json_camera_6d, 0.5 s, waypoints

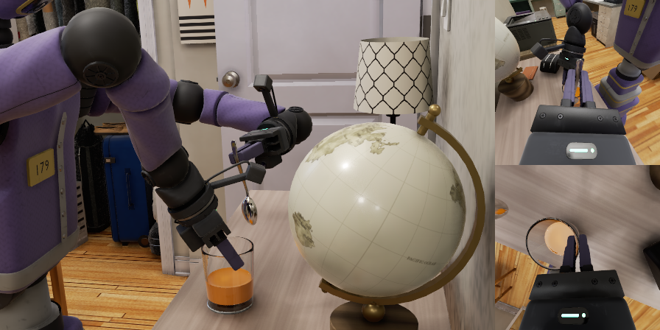R -20 137 889, 51 78 37, 30 25 -92, 6. L -11 -14 960, -54 32 -78, -80 9 60, 7. Camera 1221, -5 -96 -26
{"right": {"position": [-0.020, 0.137, 0.889], "rotation": [0.807, -0.582, 0.105, 0.297, 0.246, -0.923], "gripper": 0.006}, "left": {"position": [-0.011, -0.014, 0.960], "rotation": [-0.263, -0.942, -0.209, -0.798, 0.091, 0.595], "gripper": 0.007}}

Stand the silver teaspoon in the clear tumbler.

{"right": {"position": [-0.020, 0.137, 0.889], "rotation": [0.805, -0.583, 0.104, 0.296, 0.244, -0.924], "gripper": 0.005}, "left": {"position": [-0.019, -0.007, 0.923], "rotation": [-0.005, -0.986, -0.166, -0.923, -0.059, 0.380], "gripper": 0.000}}
